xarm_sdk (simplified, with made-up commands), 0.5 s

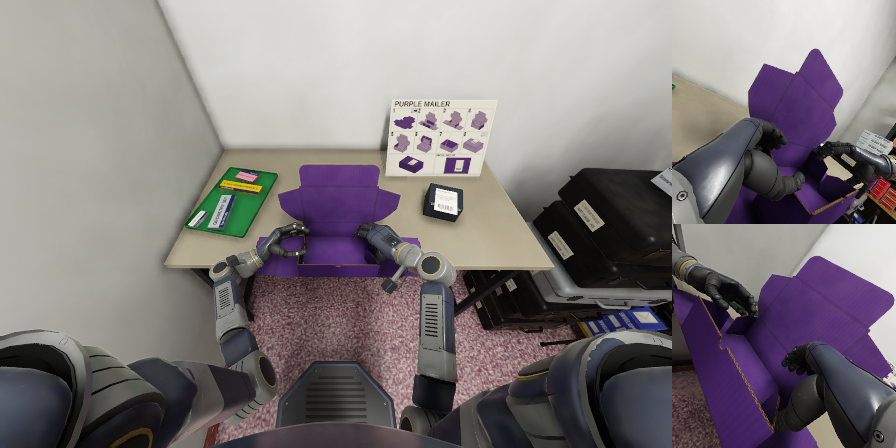R 474 -95 871, 36 27 -89, 71 54 45, 72, tips 14 2 124, 21 90 125, 4 89 125, -12 90 122, -28 92 108. L 480 98 884, -2 -99 -17, -94 7 -32, 51, tips 24 -19 124, 21 -85 125, 5 -85 125, -7 -90 121, -24 -90 109. Base. Head 0 52. Camera 102 -1 1459, 62 0 -79, 0 -100 0
right.set_servo_cartesian([473.9, -94.9, 871.2, 153.3, 0.1, 127.2])
right.set_gripper_position(641)
right.move_thumb(14.0, 2.1, 124.0)
right.move_index(20.8, 89.5, 125.4)
right.move_middle(4.1, 89.5, 125.4)
right.move_ring(-12.3, 90.0, 121.8)
right.move_little(-27.7, 92.0, 108.3)
left.set_servo_cartesian([480.0, 97.5, 884.4, -117.5, -68.7, -155.2])
left.set_gripper_position(449)
left.move_thumb(24.1, -19.1, 124.1)
left.move_index(20.9, -84.7, 125.3)
left.move_middle(5.1, -84.9, 125.1)
left.move_ring(-6.9, -89.6, 121.3)
left.move_little(-23.9, -90.3, 108.6)
base.move(0.0, 0.0, 0.0)
head.move(0.0, 52.0)

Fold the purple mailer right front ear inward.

right.set_servo_cartesian([469.0, -74.4, 871.2, 152.4, 0.1, 127.2])
right.set_gripper_position(610)
right.move_thumb(16.2, 6.4, 124.7)
right.move_index(20.8, 89.7, 125.9)
right.move_middle(4.1, 89.7, 125.4)
right.move_ring(-12.3, 89.8, 121.8)
right.move_little(-27.5, 92.4, 108.4)
left.set_servo_cartesian([479.1, 96.0, 868.6, -120.2, -70.9, -153.1])
left.set_gripper_position(549)
left.move_thumb(15.1, -8.5, 124.1)
left.move_middle(4.0, -85.1, 125.1)
left.move_ring(-12.2, -86.4, 121.2)
left.move_little(-27.7, -88.1, 109.5)
base.move(0.1, 0.0, 0.0)
